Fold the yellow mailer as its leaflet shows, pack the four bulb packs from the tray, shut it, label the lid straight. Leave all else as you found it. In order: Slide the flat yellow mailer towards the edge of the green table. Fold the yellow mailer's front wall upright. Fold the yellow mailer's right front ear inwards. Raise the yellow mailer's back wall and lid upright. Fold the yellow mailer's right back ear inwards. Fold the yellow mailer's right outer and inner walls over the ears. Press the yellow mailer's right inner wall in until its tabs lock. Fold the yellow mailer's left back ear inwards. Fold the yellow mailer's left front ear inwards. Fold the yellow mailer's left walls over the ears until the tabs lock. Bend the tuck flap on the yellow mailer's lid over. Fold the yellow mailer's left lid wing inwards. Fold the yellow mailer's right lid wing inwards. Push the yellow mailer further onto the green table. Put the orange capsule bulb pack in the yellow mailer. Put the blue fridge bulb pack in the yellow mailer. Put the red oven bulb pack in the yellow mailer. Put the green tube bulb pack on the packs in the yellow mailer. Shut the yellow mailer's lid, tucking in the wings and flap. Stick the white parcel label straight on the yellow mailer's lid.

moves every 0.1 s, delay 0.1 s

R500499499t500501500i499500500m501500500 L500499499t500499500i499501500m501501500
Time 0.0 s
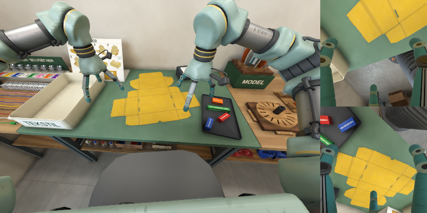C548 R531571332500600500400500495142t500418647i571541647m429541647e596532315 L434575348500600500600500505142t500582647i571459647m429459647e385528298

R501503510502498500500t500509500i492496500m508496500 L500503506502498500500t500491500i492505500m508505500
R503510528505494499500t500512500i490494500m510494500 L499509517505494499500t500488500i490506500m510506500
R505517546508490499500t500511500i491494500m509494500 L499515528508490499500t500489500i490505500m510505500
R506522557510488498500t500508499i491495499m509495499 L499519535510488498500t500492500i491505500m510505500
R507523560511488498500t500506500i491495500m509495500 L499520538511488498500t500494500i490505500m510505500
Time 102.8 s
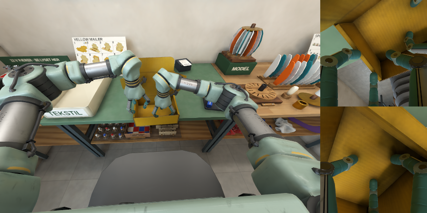C547 R502623351500600501511501401067t500457646i538523645m468518645e567571328 L468604347498600502600502506056t500536647i532482645m469482643e406547318

Lm499498507
hold
hold
L497516501t500495500i496501501m502501503
L496502501499499495500i495502501m503502502
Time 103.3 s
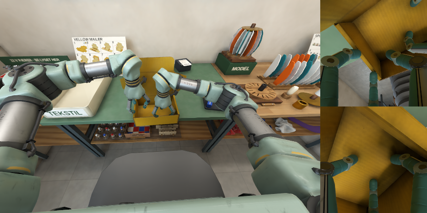C547 R502623351500600501511501401067t500457646i538523645m468518645e567571328 L468603347497600502600503506056t500536647i532482646m470482645e406546318

L490488502499496488500t500495500
L484475502499491479500t500496500i495501500m503501501
L477463502499486471500t500497500i495502500m505502500
L473455501499483466500t500497499i496502499m503502499
L471455501499481463500t500493498i490505497m509505497
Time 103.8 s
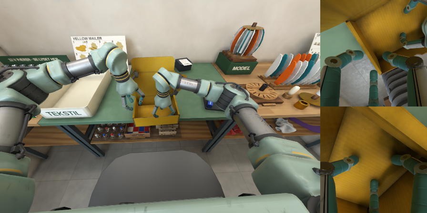C548 R502622350500600501511501401067t500459646i538525645m468520645e567570326 L464596346518598501597483516044t500529647i527485647m474485647e397548311

L471455503499481461500t500498499i498501499m502501499
L472456507498481461500t500496499i495503498m506503498
L474456511497483461500t500504502i503499502m498498502
L479457521496487460500t500503501
L484457530496491459500
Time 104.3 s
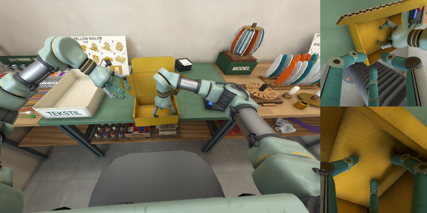C548 R502623350500600501511501401067t500458646i539524645m468519645e568570326 L455578349563577508570439538035t500526646i522487646m478487646e377558295

L490457540495495458500
L494458546496498458500m499500500
L501462546496499461500
L508468541497500467500
L521478530498500477500
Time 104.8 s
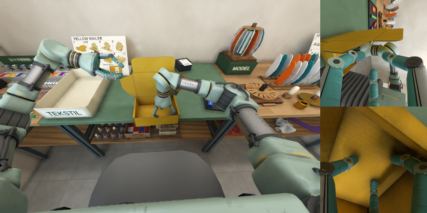C548 R502623350500600501511501401067t500458646i539524645m468519645e568570326 L452561364594534509526415546039t500528646i524486647m476486647e379568296

L532487519499500486500
L541495510
L542498506
L532499503
hold
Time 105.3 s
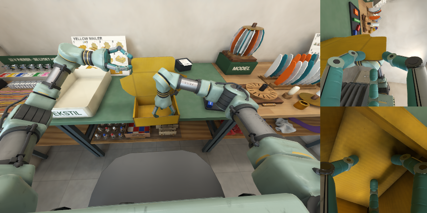C548 R502623350500600501511501401067t500458646i539524645m468519645e568570326 L463556370598518508512413547039t500528646i524486647m476486647e389572303

hold
hold
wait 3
Lt500496500i495503500m505503500
hold
Lt500496500i495503500
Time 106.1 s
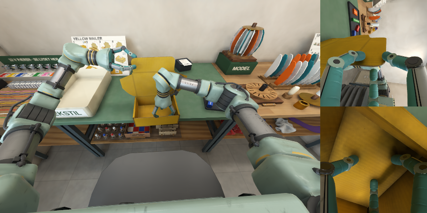C548 R502623350500600501511501401067t500458646i539524645m468519645e568570326 L467556371598518509512413547038t500527646i523487647m477486647e391573304

Lt500495500i495503500m505503500
Li495503500m505503500
Lt500495500i495503500m505503500
Lt500495500i494503499m505503499
Lt500495500i494503499m505503499
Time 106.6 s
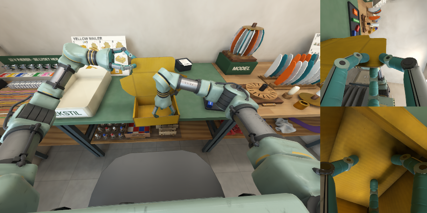C548 R502623350500600501511501401067t500458646i539524645m468519645e568570326 L467556371598518509512413547021t500520646i516491647m484491647e391573304

Lt500495500i495503500m505503500
Lt500495500i496502500
Lt500495500i496502500m504502500
Lt500495500i495503500m505503500
Lt500495500i495503500m501500500
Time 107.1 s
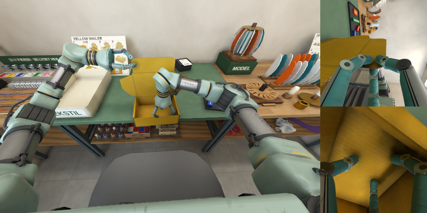C548 R502623350500600501511501401067t500458646i539524645m468519645e568570326 L467556371598518509512413547007t500513647i509495647m490494647e391573304

Lt500494499i500500499
Lt500494499m500500499
Lt500494497i491504495m509506495
Lt500486491i479512487m521512486
Lt500479485i470517477m531518476
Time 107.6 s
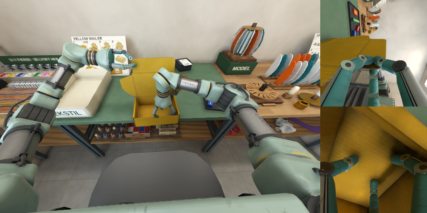C548 R502623350500600501511501401067t500458646i539524645m468519645e568570326 L467556371598518509512413547003t500508647i507496646m489494647e391573304

L502500497505501501500t500477483i470518473m532519473
L502500492516502501500t500477484
L502501486526504501500i471517474
L502501482532505501500m531517474
L502502481534505501500
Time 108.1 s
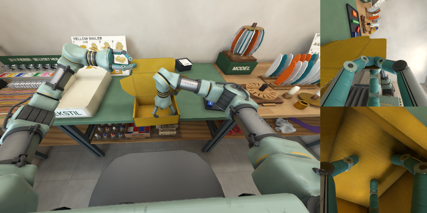C548 R502623350500600501511501401067t500458646i539524645m468519645e568570326 L468556369598518509513408536000t500507646i504498646m491496647e390574303

L502503483535504501500e495520489
L502505487535502502500
L502507492534499504500
L501509501531495505500
L500513511526492507500
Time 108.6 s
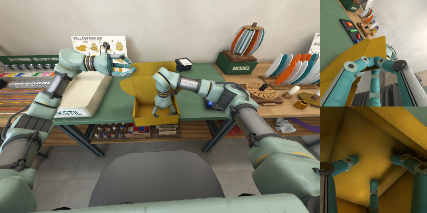C548 R502622350500600501511501401067t500458646i539524645m468519645e568570326 L468556363598515512516402490000t500508646i502498645m489499647e387581298

L499518521520489508500
L499523529516487510500
L500530532516486512500
L500536531518487514500
L501539527522488517500i472514475
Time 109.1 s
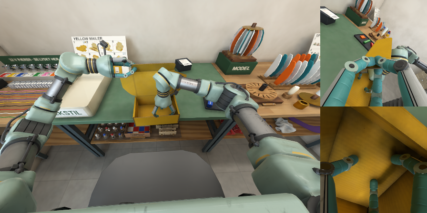C547 R502622351500600501511501401067t500458646i539523645m468519645e567570327 L467560370594518530529411464001t500509646i503500645m488504645e386583297

L502539523524490519500
L502540520525491522500m533511475
L503541518524493524500
L503541517523494526500m532513474
L503541515522495527500i467512473m532515473
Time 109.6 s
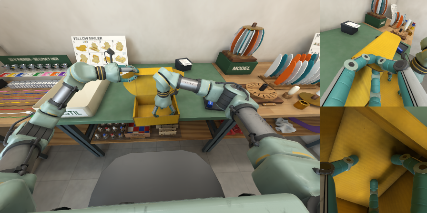C548 R502622351500600501510501401067t500458646i539524645m468519645e568570326 L467572379584525548551433446002t500509646i507502646m490500646e386586295

L503535512518496523500i466511473m531517473
Lm530519472
Li466510474m530521471
L502511499499500504500m529524471
L502504495495502499500
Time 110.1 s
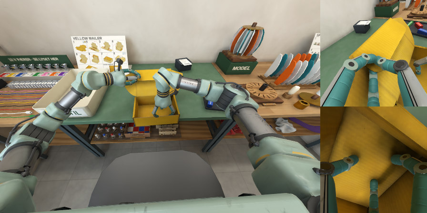C548 R502622350500600501511501401067t500458646i539524645m468519645e567570326 L466582384573530562569467435002t500508646i508503646m491494648e386587294

L502492489490506493500i466509474m529525470
L502481484484509486500i466509475
L502474481480510482500i467508475m529525469
L502471481476510480500i467508476m529525470
L502471482474509480500i467507476m528525470
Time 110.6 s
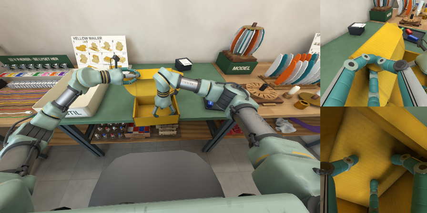C548 R502622350500600501511501401067t500458646i539524645m468519645e568570326 L467577381580528553560454435001t500508646i508502646m492496647e385586294

L502472483471508480500i468512473m528522472
L502473484469507480500m528521472
L501477487473506483500
L501484492482504489500i469513474
Lm528520473
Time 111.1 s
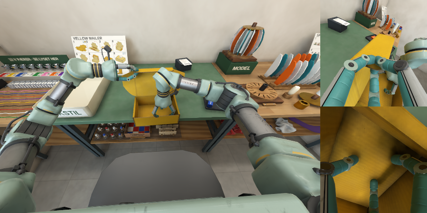C548 R502622350500600501511501401067t500458646i539524645m468519645e568570326 L467566374591521536537420453000t500508646i506501646m492498646e386583296

hold
hold
hold
Lt500481489i476511482m523516482
L500500500t500493497i491504495m508506495
L499500499t500501500i501500500m499500500
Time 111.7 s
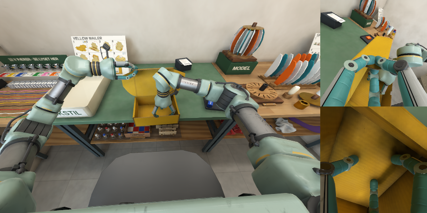C548 R502622350500600501511501401067t500458646i539524645m468519645e568570326 L467564372593519532532415458000t500508646i506501646m492498646e386583296

Lt500502500i502499500m498499500
L499500498t500503499i502498499m498499499
L496500498t500503499i503498499m498498499
L480499497t500511500i511491500m491493499
L462498496t500519500i518486501m484489500
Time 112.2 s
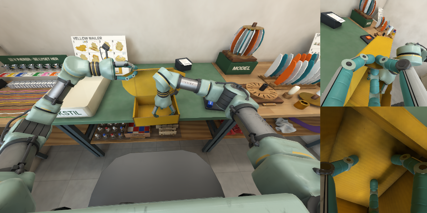C548 R502622350500600501511501401067t500458646i539524645m468519645e568570326 L467564372593519532532415458006t500512646i509499646m489496647e385583296

L447498496499499500500t500523500i523483501m479486500
L442499496497499499500t500521500i520486501m480488501
L447504501492497498500m487492500
L455509506485495496500
L466517514475492493500
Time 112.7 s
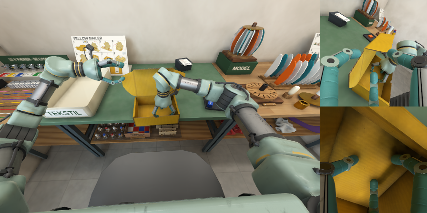C548 R502622350500600501511501401067t500458646i539524645m468519645e568570326 L449564371592519533532414461064t500541647i534480647m465481647e378581289

L474523520467489491500m499499500
L480527525462487490500
L483529527460486489500
L484530527459485489500
L485531527458485489500
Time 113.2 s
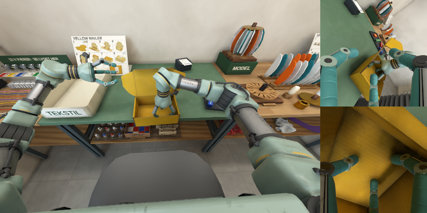C548 R502622350500600501511501401067t500458646i539524645m468519645e568570326 L437573378590524537524403503069t500543647i537479647m463479647e377579290

L484531528458485490500
L486531527459486490500
L492527526462487491500
L502523523468489492500
L521516518478493494500
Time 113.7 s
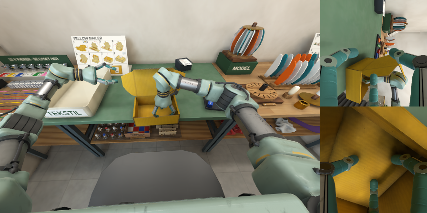C548 R502622350500600501511501401067t500458646i539524645m468519645e568570326 L432584387587531538507416553069t500543647i537479647m463479647e383576297

L536509513487496497500
L535504507494499499500
L523500503
hold
hold
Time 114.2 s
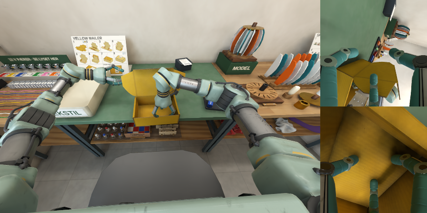C548 R502622350500600501511501401067t500458646i539524645m468519645e568570326 L440590393586535536497432573069t500543647i537479647m463479647e389576302

hold
hold
L502495489
L503490477e483510482
L504487466e475513472
L505487461e473512469
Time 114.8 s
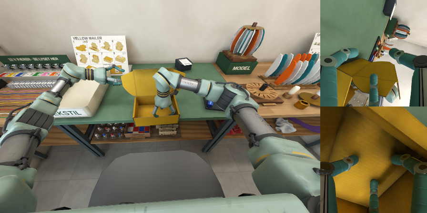C548 R502622350500600501511501401067t500458646i539524645m468519645e568570326 L441589391586535536497432573069t500543647i537479647m463479647e387577300

L507490460
L509493460500500500500
L514495461m498499500
L518497463
L525497469m497498500
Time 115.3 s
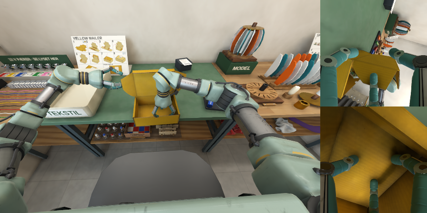C548 R502622350500600501511501401067t500458646i539524645m468519645e568570326 L443585377586535537497432573068t500543647i537479647m465480646e377581288

L531498477
L536497489m496497501
L539497499
L540496509m495496501
L539497514
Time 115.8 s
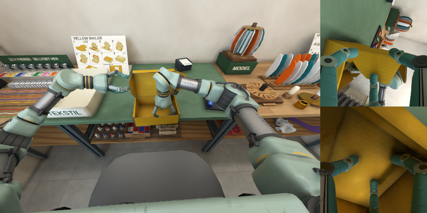C548 R502622350500600501511501401067t500458646i539524645m468519645e568570326 L455584368586535537497432573068t500543647i537479647m464479647e376583285

L529498512
hold
Lm497500500
hold
Lm499501500
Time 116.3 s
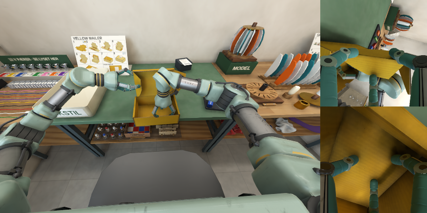C548 R502622350500600501511501401067t500458646i539524645m468519645e568570326 L464583371586535536497432573071t500543647i537479647m461476647e381583291

Lm500502500
hold
Lm500502500
L494498500499499499500m501503500
L482496499
L469494501498499498500m502503500
L462495505498499498500
L461497511m502502500
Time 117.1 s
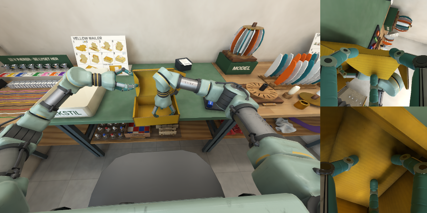C548 R502622350500600501511501401067t500458646i539524645m468519645e567570326 L462583371586535537496432573071t500543647i537479647m461478647e379583290

L461500517
R502506498 L459501517m501500500
R502489496 L454502511m500499500
R503471495 L452501498499499501500
R503454494 L454500482496498504500m500499500
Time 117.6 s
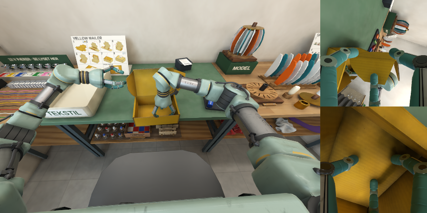C548 R502622350500600500511500401067t500458646i538523646m467519645e568569326 L444582376587534537495434575069t500543647i537479647m463480647e377580288

R507442493501499503500i500500501m498501500 L470499463491497508500
R514442494502498506500 L495499445484495514500
R527447498503497511500 L518501434479494518500
R540454503504495517500 L533503429475492521500
R552459507505494522500 L540505431474492523500
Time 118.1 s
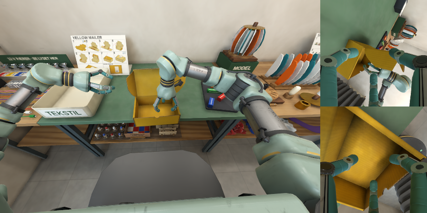C548 R506603347495600502513502401070t500457647i537522647m463521647e575558326 L435583362580549535498444583069t500543647i537479647m463479647e367573277

R559463509506493526500e575516466 L543505435474491525500
R562465512507492528500e573521460 L546507447475491527500
R562469516509491529500 L551508463477490530500
R558474524511491529500 L557511480480490534500
R553480534513491529500 L562512493482491537500
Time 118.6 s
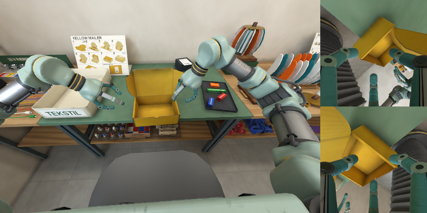C548 R525589352463592507519515403070t500457647i537522647m463521647e601563313 L450587338555581520501475597069t500543647i537479647m463479647e368562282

R548486544516491530500 L565514502484491537500
R544491552518491530500 L566516507485491535500
R538495557519492530500 L566522512488492529500
R533499559519493528500 L564528517492494520500
R524504561518497525500 L557537521496495511500
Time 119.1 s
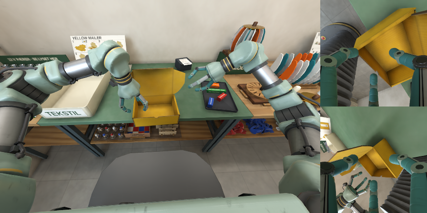C548 R541583366431571515520539410070t500457647i537522647m463521647e613572301 L470593337514599505497495600069t500543647i537479647m463479647e401547313

R514509563516501521500 L546545522
R502512560513504517500 L532550521500498501500
R492514554510506513500 L520552518
R483512542507504509500 L511548513
R475508527505501505500 L505540508e511531500
